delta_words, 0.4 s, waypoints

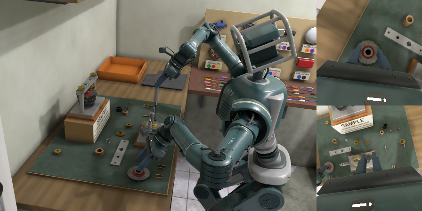R 40 576 1314, -56 82 9, 15 0 99, 17. L -13 757 964, -56 83 -6, -12 0 99, 46. Base. Camera 825, 4 46 89, 100 -8 0

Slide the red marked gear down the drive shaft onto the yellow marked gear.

R down 8 close 16 L right 0 B500500500
